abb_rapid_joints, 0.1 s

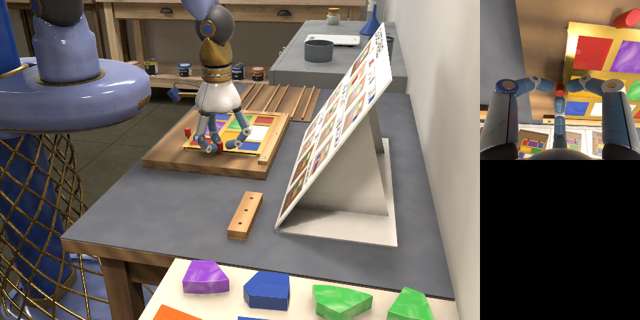R joints 24 38 11 114 -13 30 -69, 465 -104 31, 0 1 -100, 42 91 0, 23, tips 0 -20 133, 17 10 133, -17 10 132. Torso joints 586. Base. Camera 739 -929 435, -24 86 -45, 97 26 -2
MoveAbsJ [23.6,37.6,10.8,114.2,-12.6,29.7,-69.4], vmax, fine, tool0;
g_MoveTo 23.3;
Set_thumb [0.0,-19.6,132.7];
Set_index [16.9,9.7,132.7];
Set_middle [-17.3,9.5,132.3];
Set_torso [585.8];
Set_base [0.0,0.0,0.0];

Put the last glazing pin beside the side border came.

MoveAbsJ [24.0,35.6,11.5,114.3,-12.1,31.5,-69.7], vmax, fine, tool0;
g_MoveTo 35.5;
Set_thumb [0.0,-27.6,133.2];
Set_index [24.4,14.2,132.7];
Set_middle [-23.8,14.0,132.3];
Set_base [0.0,0.2,0.0];
